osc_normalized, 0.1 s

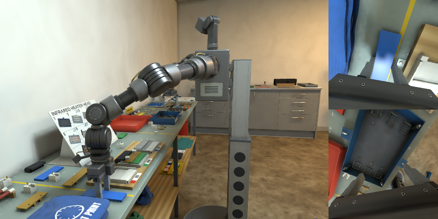R 411 -443 147, 0 0 -100, -75 -66 0, 110. L 399 733 16, -1 0 -100, 1 -100 0, 46. Base. Camera -12 1413 461, 24 -95 -18, -97 -24 -2

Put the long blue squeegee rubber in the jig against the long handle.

[0.000, 0.000, 0.000, 0.000, 0.000, 0.000, -1.00, -0.002, -0.020, 0.135, -0.003, -0.003, 0.036, 0.32, 0.000, 0.000, 0.000]
